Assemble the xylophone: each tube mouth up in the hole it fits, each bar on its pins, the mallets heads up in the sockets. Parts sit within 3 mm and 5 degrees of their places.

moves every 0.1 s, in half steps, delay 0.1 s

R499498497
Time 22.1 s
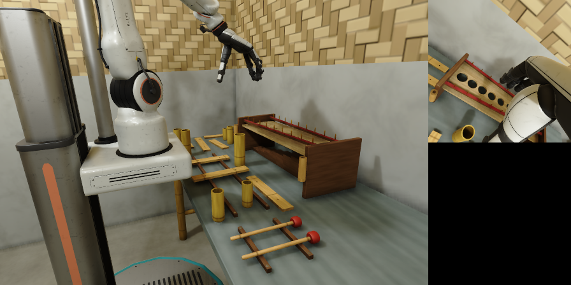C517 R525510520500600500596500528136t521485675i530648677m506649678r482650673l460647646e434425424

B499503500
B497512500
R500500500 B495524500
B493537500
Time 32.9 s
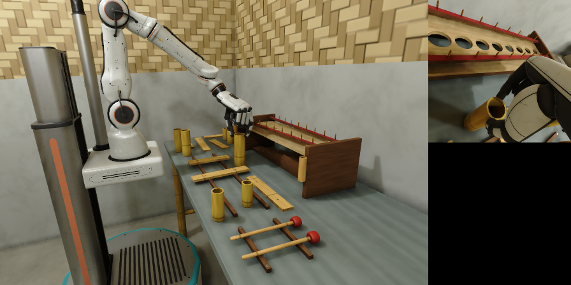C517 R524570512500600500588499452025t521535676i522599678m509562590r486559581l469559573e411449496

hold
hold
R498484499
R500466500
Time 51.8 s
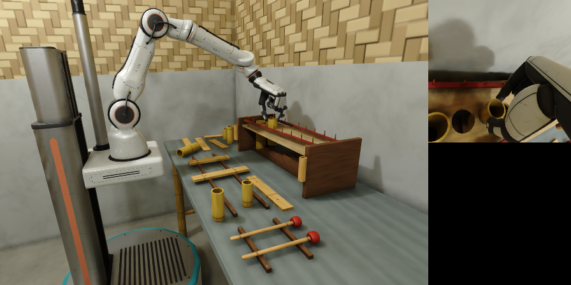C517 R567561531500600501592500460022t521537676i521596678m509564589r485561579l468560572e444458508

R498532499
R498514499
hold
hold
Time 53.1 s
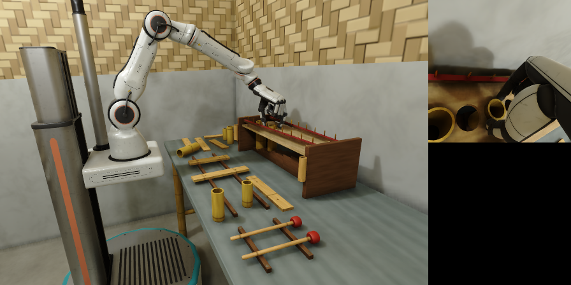C517 R567566531501600501592500460028t521532676i521601678m509563590r485560581l469559573e445459508

Rm500499508r500498510l500499506
Rt501499500m499500509r500498507l501499504
Rt501500500m499500508r500500505l502497505
Rm500499505r500500503l502498504
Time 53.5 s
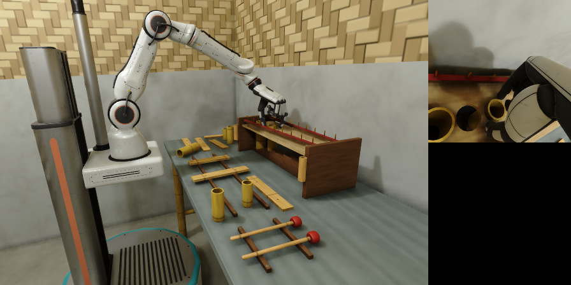C517 R567566531501600501592500460032t521530676i521604678m509562602r486558590l469556579e445459508

Rm500500503r500500503l501499504
Ri500499500
Rr500499502l500500502
R499490497
R499478497
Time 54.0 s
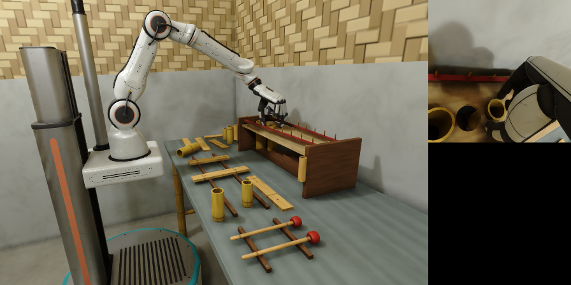C517 R567566531500600501592500460032t521530676i521604678m509562605r486557594l470555584e445458508

R498460499
R498446499
R496436500
R488440501
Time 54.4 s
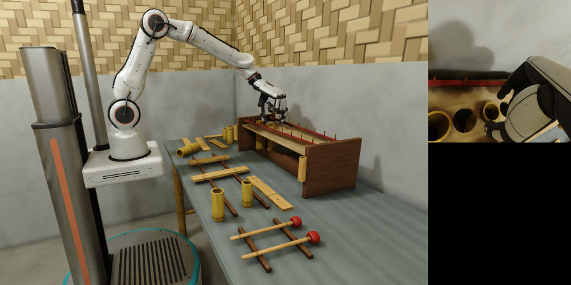C517 R567556531501600501592499460032t521530676i521604678m509562605r486557594l470555584e441457507

R471448507t500494500i500506500
R445462511
R423482516
R407496522499502502500t500498500
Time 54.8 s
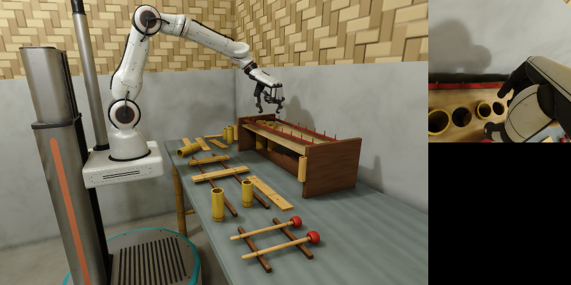C517 R558547533501600501592499460040t521525676i521609678m509562605r486557594l470555584e431453504

R399508525499506502500
R396516526501510503500t500499500
R397522525501510503500
R398526523500510504500
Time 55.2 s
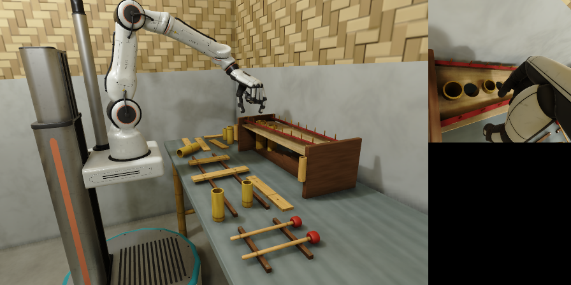C517 R537549539502600501589499455041t521523676i521610678m509562605r486557594l470555584e417450501

R400528524500508504500
R402530524498508504500
R400534524498508504500
R400534524500506504500
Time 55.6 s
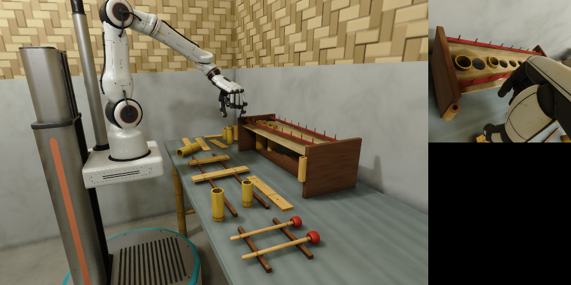C517 R516555544502600500586498449041t521523676i521610678m509562605r486557594l470555584e409449497

R403534522500506504500
R402536524500508504500
R404540525500508504500
R404542523500508504500
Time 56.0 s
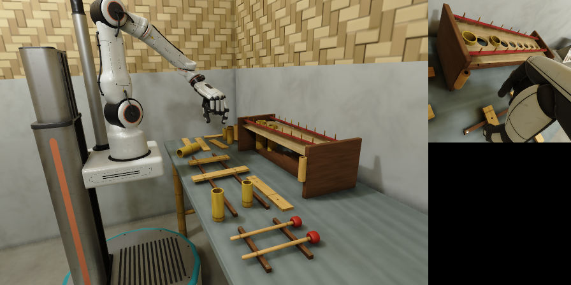C517 R495562550502600500583498445041t521523676i521610678m509562605r486557594l470555584e406449494

R404544523500508504500
R407546522502508505500
R409554523502506505500
R412560520
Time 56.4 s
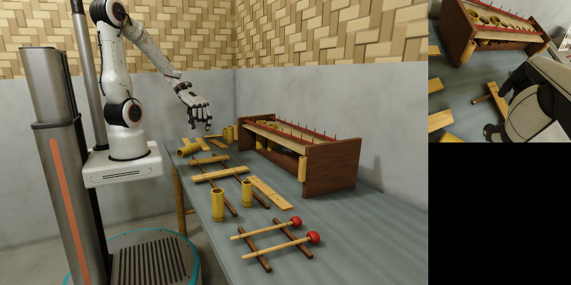C517 R474572555502600500580499440041t521523676i521610678m509562605r486557594l470555584e407449496

R429560517
R445560511
R466552507
R483538503
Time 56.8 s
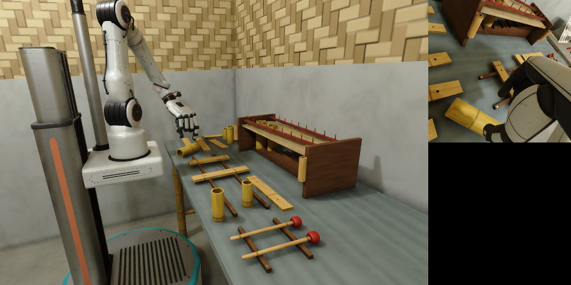C517 R460585559501600500579499439041t521523676i521610678m509562605r486557594l470555584e409449505

R494524499
hold
hold
hold
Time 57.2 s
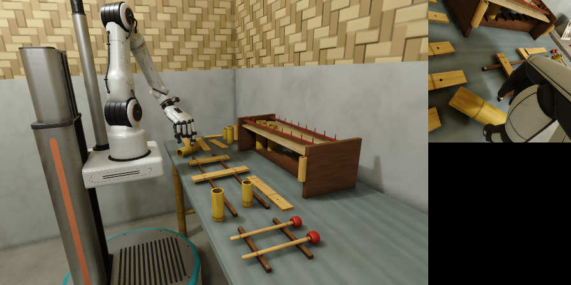C517 R459589559500600500580500439041t521523676i521610678m509562605r486557594l470555584e410450507

R500514500
R500528500
R501538498
R501538498
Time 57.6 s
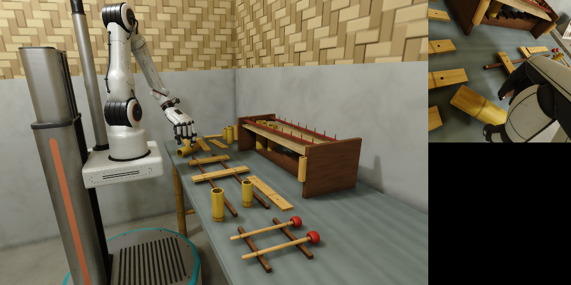C517 R459593559500600500580500439041t521523676i521610678m509562605r486557594l470555584e411451512

R501536498
R499530497
R499516497
hold
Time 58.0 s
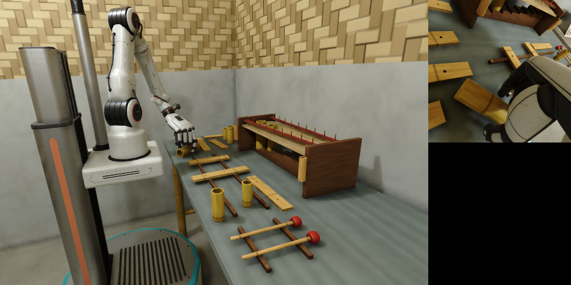C517 R459601559500600500579500439041t521523676i521610678m509562605r486557594l470555584e413452518

R501498498
Rt500504500i500497500
Rt500509500i500492500
Rt500513500i500488500
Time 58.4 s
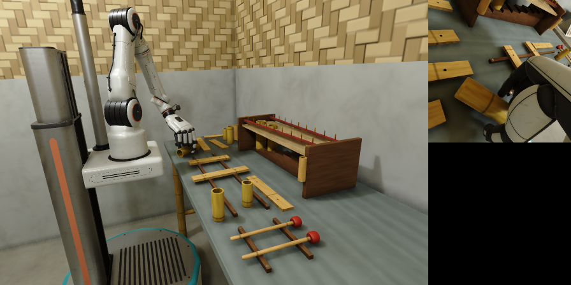C517 R459601559500600500580500439039t521525677i521608678m509562605r486557594l470555584e413452518

Rt500512500i500488500
Rt500503499i500496499r500500499
Rt501510497i502488497m500500497r500501497l501501498
Rt502522494i503478494m500500495r500500496l501501496
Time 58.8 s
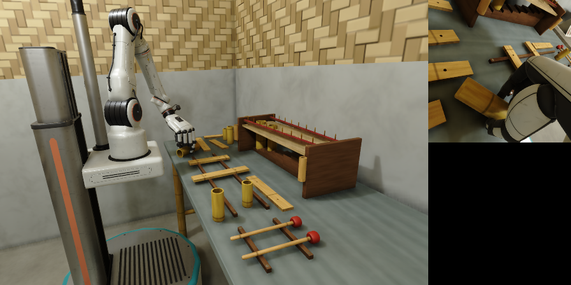C517 R459601559500600500580500439025t521534676i521599678m509562605r486557594l470555584e413452518

Rt503529492i504472492r500500496
Rm500500495r500500496l501501496
Rt502529492i503471491m500500496r500500496l501501497
Rm500500496r500501496l501501497
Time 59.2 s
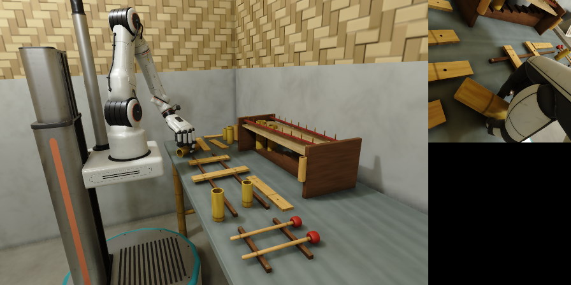C517 R459601559500600500580500439023t522536676i523598678m509562598r486557588l470557579e413452518

Rm500500496r500501496l500501497
Rt503529492m500500496r500501496l500501497
R501496498m500500496r500501496l500501497
R501484498m500501496r500501496l500501497
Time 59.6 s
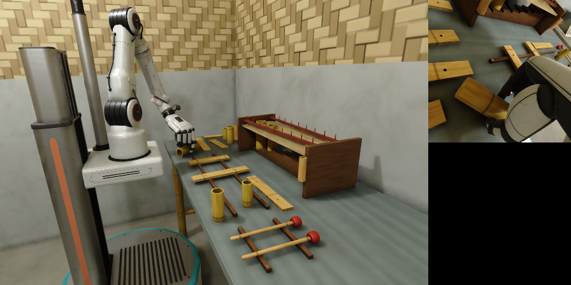C517 R459601559500600500580500439023t521536676i521598677m509562593r486558583l470558575e413452518

R501468498
R503448497m500502498r499502498l500501499
R505436498
R510442498
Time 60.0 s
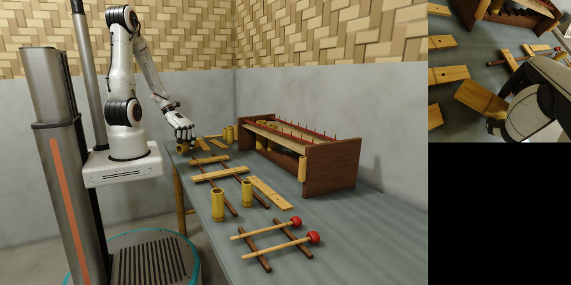C517 R459592559500600501580501439024t522536676i521598677m509564589r486560580l469559572e410450508

R514458498497500501500
R511474500489494500500
R505488502479486497500
R504494506469478497500
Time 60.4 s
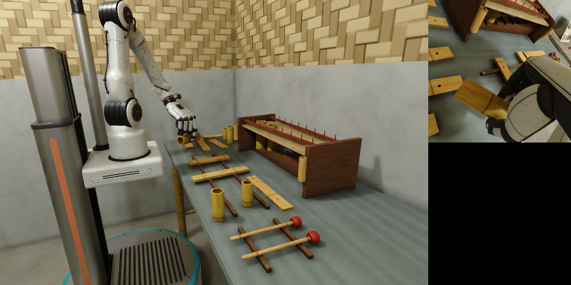C517 R462584559500600495582498442024t522536676i521598677m509564589r486560580l469560572e410450507

R505494509460474496500
R505496509454470495500
R505496509453468497500
R506496507454468495500
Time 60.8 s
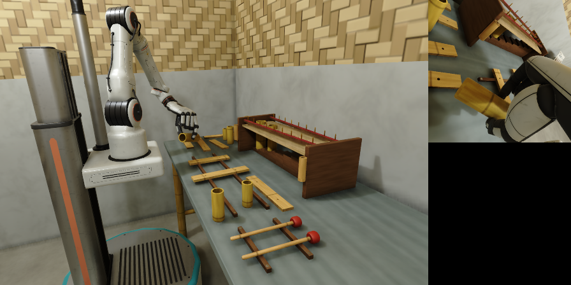C517 R463583559506594466591481463024t522536676i521598677m509564589r486560580l469560572e412453521

R505496504454468495500
R505498502454468495500
R507500503453468497500
R507500503454468495500
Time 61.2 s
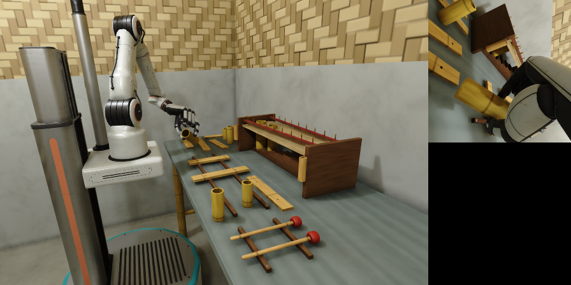C517 R465581559520576439596471495024t522536676i521598677m509564589r486560580l469560572e411458534

R508500501454468495500t501529492r500501499
R506500501454468495500
R507502499454470495500
R505502498453468497500
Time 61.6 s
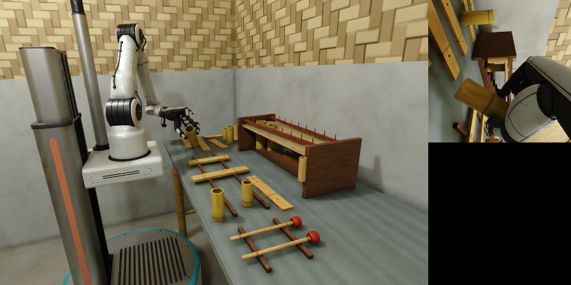C517 R468580559538551423592472527024t521536676i521598677m509564589r486561579l469560572e408464545

R503504497453468497500
R502504496454468495500
R502506496456470496500
R502506495460472497500
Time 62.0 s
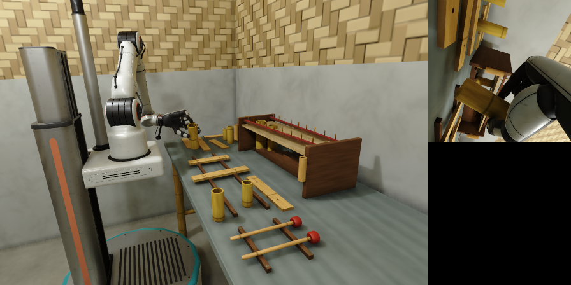C517 R469579559558521421581485556024t521536676i521598677m509564589r486561579l469560572e405470552

R503504493463474499500
R503502493474482499500
R506500496483488499500
R512504499
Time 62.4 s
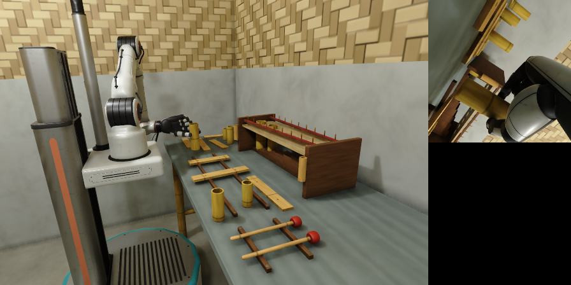C517 R471579558571502429571500571024t521536676i521598677m509564589r486561579l469560572e403473555

R513510495
R511508496
hold
hold
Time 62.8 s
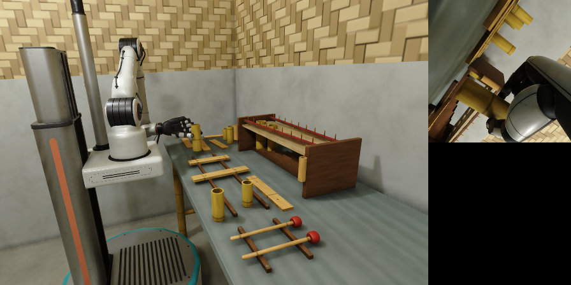C517 R473580558572500430570501572024t521536676i521598677m509564589r486561579l469560572e404474556

hold
R499502497
R502506496502500501500
R502508496
R502510496502500501500
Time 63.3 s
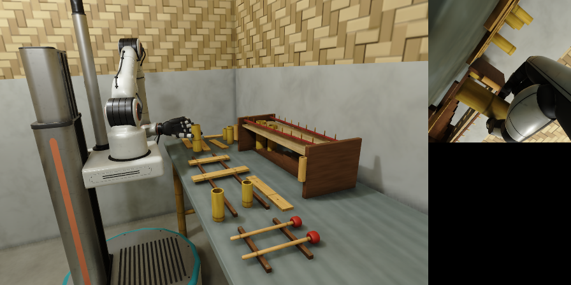C517 R473581558572501430570500572024t521536676i521598677m509564589r486561579l469560572e404474557

R500510496504500502500
R500510496
R502510496
R501510498502500501500
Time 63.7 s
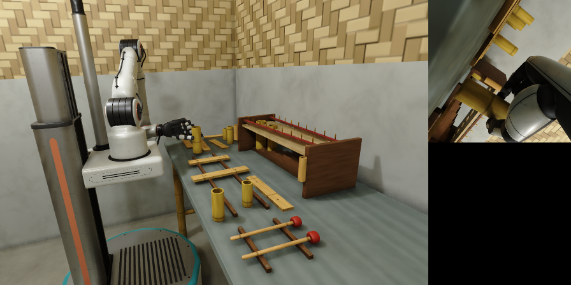C517 R473584557572502430570500572024t521536676i521598677m509564589r486561579l469560572e404476558

R501510498
R501510498
R501510498
R500508500
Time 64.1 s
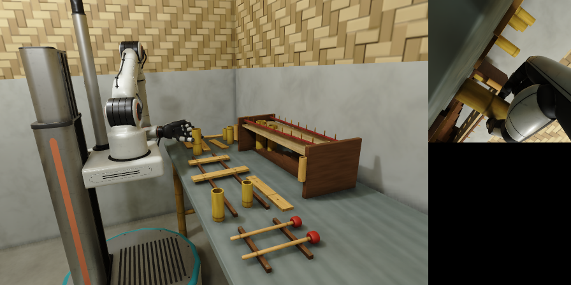C517 R473586557571503430570500571024t521536676i521598677m509564589r486561579l469560572e404478560

hold
R501498498
hold
hold
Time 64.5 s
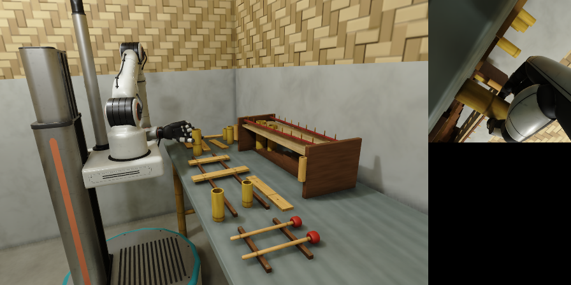C517 R473587557571503430570499571024t520536676i521598677m509564589r486561579l469560572e404478560

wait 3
Rt502518496i503482496
Rt500503500i500497500
Rt500499500i500501500
Rt500499500i500501500
Rt500499500i500501500
Rt500498500i500502500
Rt500492500i500508500m500499505r500499502l501498503
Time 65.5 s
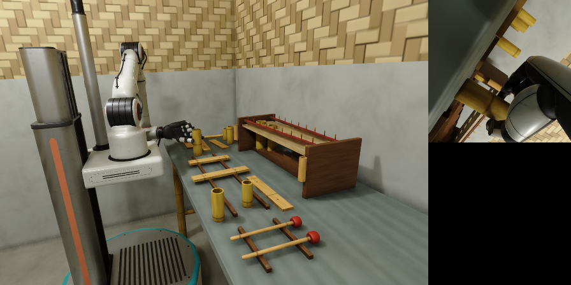C517 R473587557572503430570500572028t520533676i520600678m509564589r486561579l469560572e404478560

Rt501490500i501510500m500498510r500499505l500498504
Ri501506500m500497511r500496507l501497508
Rm500500508r500498508l500499505
Rt501499500m500500506r500500505l500500504
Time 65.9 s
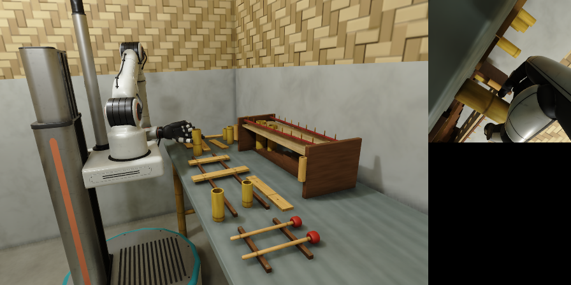C517 R473587557571503430570500572041t520524676i521609678m509561600r486557586l469556579e404478560

Rr500500506l500500502
Rr500500503l501500502
Rm500500501r500500503l501500502
Rr500500502l501500502
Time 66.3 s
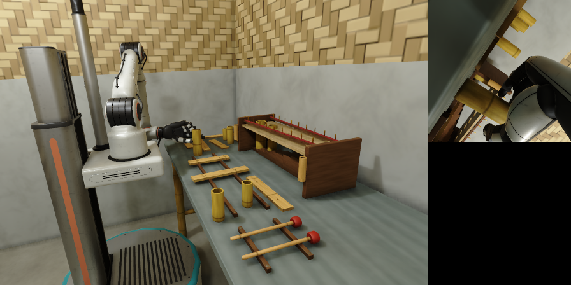C517 R473587557571503430570500572041t521523676i521609678m509562605r486557593l469557582e404478560

hold
Rl500499501
R497498501l500499501
R489498510
R479498519
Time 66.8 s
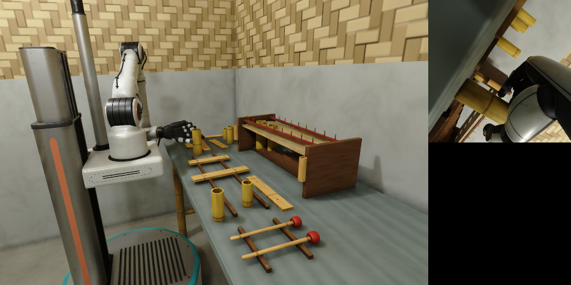C517 R472586558572503430570500572041t521523676i521609678m509562605r486557594l469556584e403478560

R469498526
R468498527
R474498524
R482498516
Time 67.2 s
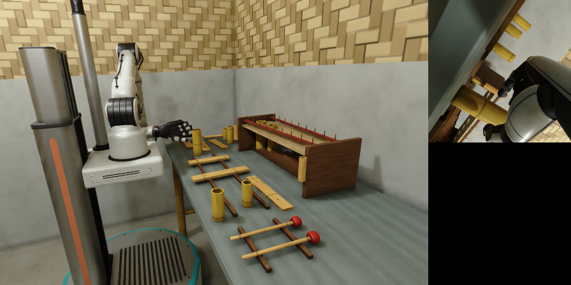C517 R466586564572503430570500572041t521523676i521609678m509562605r486557594l469556584e399479561

hold
hold
hold
hold
R501484498t500501500
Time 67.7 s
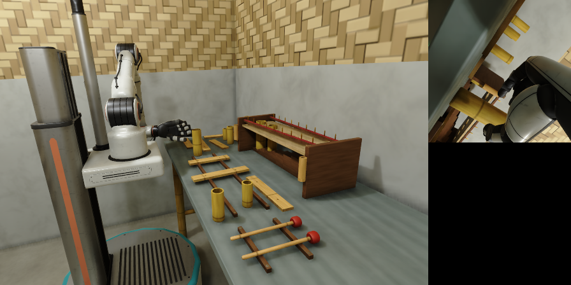C517 R465586565572503430570500572041t521523676i521609678m509562605r486557594l469556584e398479561

R501466498
R503444497
R504432495
R508432492
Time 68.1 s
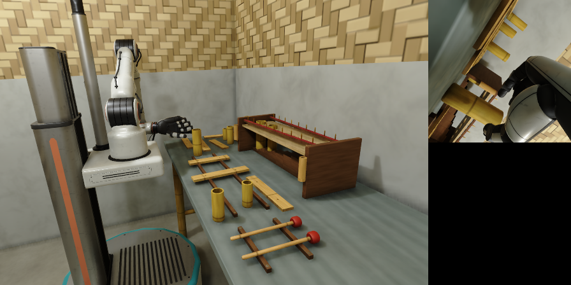C517 R465577565572503430570500572041t521524676i521609678m509562605r486557594l469556584e400470552

R509442491
R507462494507506499500
R506480496516514498500
R507486499529522500500
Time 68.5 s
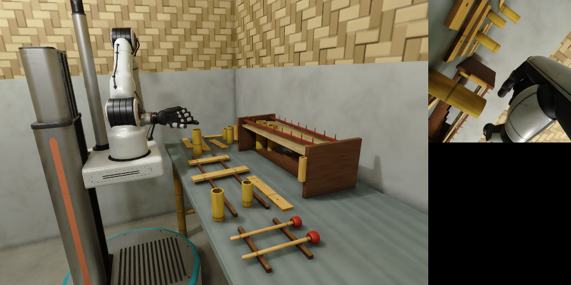C517 R467567564569507428572497569041t521524676i521609678m509562605r486557594l469556584e402464544

R507484499537526501500
R510482498543530502500
R511482496544534500500
R512482492546534501500
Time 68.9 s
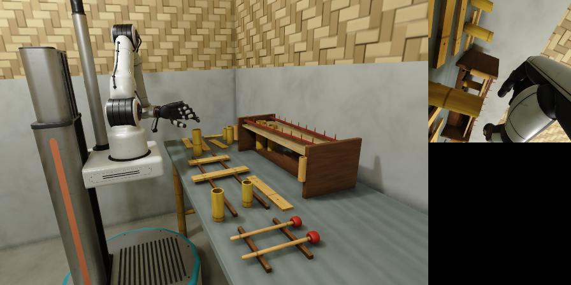C517 R468565563553529421585480550041t521524676i521609678m509562605r486557594l469556584e406461539

R512482492546534501500
R513482490546532501500
R513486490546534501500
R515488487546534501500
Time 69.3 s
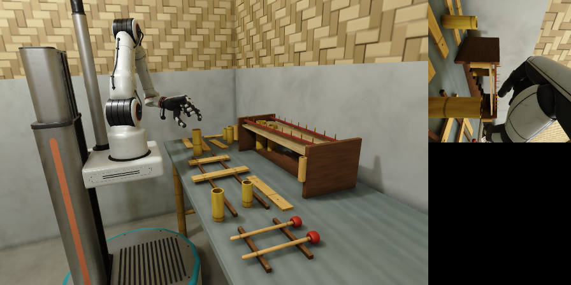C517 R469563562533557425593469517041t521524676i521609678m509562605r486557594l469556584e410456530

R515490485546534501500
R512490483546532501500
R511490485546532501500
R511490485546534501500
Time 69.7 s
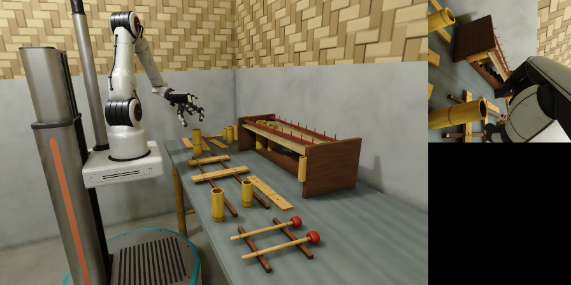C517 R471563560515581443594470482040t521524676i521609678m509562605r486557594l469556584e412452519

R509492484546534501500
R507494484546534501500
R507496484546532501500
R507496484541530501500
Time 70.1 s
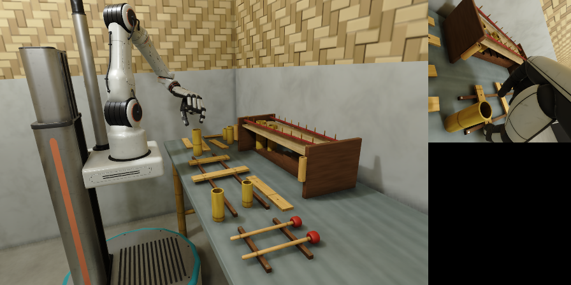C517 R472563558503596472585483450040t521524676i521609678m509562605r486557594l469556584e410449505

R505496485537528501500
R505498489528522501500
R504500491519514502500
R507508490509506500500
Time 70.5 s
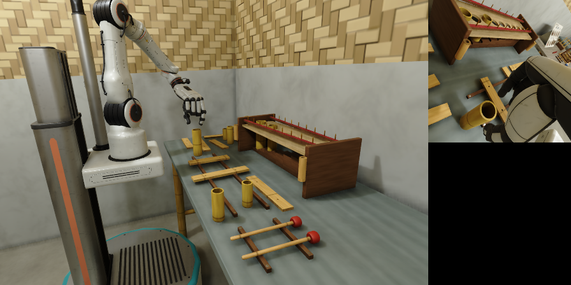C517 R473563557500600497574498432040t521524676i521609678m509562605r486557594l469556584e407449496

R507514488
R506512492
R503502497500500500500
hold
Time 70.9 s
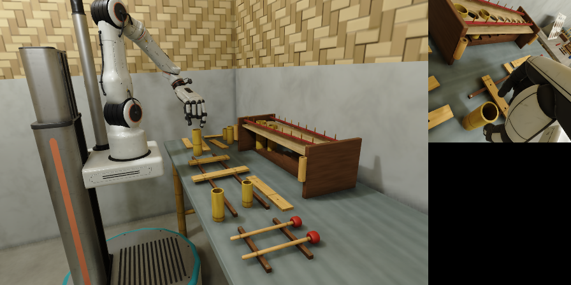C517 R474565556500600499573500431040t521524676i521609678m509562605r486557594l469556584e407449496

hold
R499510497t500503500i500498500
R499520497r500500499
R502524496t501511499i501490499m500500497r500500497l501500498
